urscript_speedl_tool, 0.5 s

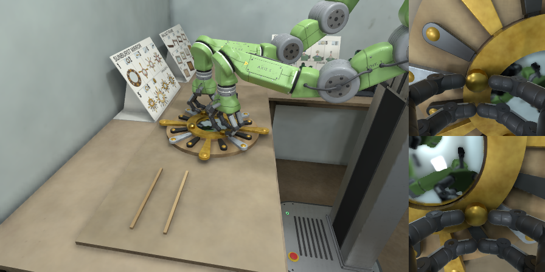R 1 448 928, 1 100 7, -97 0 23, 24, tips 19 -20 131, 18 20 130, -18 8 129, -18 -7 130. L 78 447 765, 5 100 5, -68 0 73, 24, tips 18 20 130, 18 -20 131, -18 -7 129, -18 8 129. Base. Camera 1304, 0 52 85, 100 0 0

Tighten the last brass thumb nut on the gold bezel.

speedl(in_tool([0.005, 0.018, -0.001, -0.06, 0.00, -0.95]), a=5) # right
rq_move(197) # right
set_thumb([0.000, -0.001, 0.001]) # right
set_index([0.000, 0.006, 0.001]) # right
set_middle([0.000, 0.024, 0.002]) # right
set_ring([0.000, -0.024, 0.002]) # right
speedl(in_tool([0.003, 0.017, 0.001, -0.06, 0.00, -0.96]), a=5) # left
rq_move(197) # left
set_thumb([0.000, 0.001, 0.001]) # left
set_index([0.000, -0.005, 0.000]) # left
set_middle([0.000, -0.024, 0.002]) # left
set_ring([0.000, 0.024, 0.002]) # left
set_base([0.000, 0.000, 0.000])
